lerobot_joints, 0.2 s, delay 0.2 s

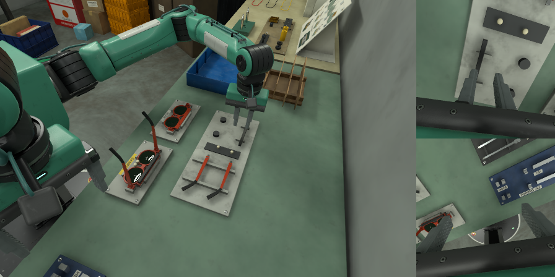R joints 129 19 -97 88 126 -97 69, 524 -29 1019, 0 0 -100, 0 -100 0, 110. L joints 125 69 -115 97 103 -96 -43, 552 473 849, 0 0 -100, -94 -35 0, 26. Torso joints 374. Base. Camera 768 -49 1343, -38 58 -72, 81 58 5
{"right_j1.pos": 128.7, "right_j2.pos": 19.5, "right_j3.pos": -97.5, "right_j4.pos": 88.2, "right_j5.pos": 126.1, "right_j6.pos": -97.0, "right_j7.pos": 68.6, "right_grip.pos": 100, "left_j1.pos": 124.5, "left_j2.pos": 68.5, "left_j3.pos": -115.3, "left_j4.pos": 96.7, "left_j5.pos": 102.7, "left_j6.pos": -95.5, "left_j7.pos": -43.2, "left_grip.pos": 24, "t1.pos": 373.8, "forward.pos": 0.0, "left.pos": 0.0, "turn_left.pos": 0.0}

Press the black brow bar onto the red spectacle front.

{"right_j1.pos": 128.7, "right_j2.pos": 19.5, "right_j3.pos": -97.5, "right_j4.pos": 88.3, "right_j5.pos": 126.1, "right_j6.pos": -97.0, "right_j7.pos": 68.6, "right_grip.pos": 100, "left_j1.pos": 122.6, "left_j2.pos": 67.8, "left_j3.pos": -115.3, "left_j4.pos": 95.0, "left_j5.pos": 101.6, "left_j6.pos": -93.8, "left_j7.pos": -48.8, "left_grip.pos": 24, "t1.pos": 373.8, "forward.pos": 0.2, "left.pos": 0.0, "turn_left.pos": 0.0}
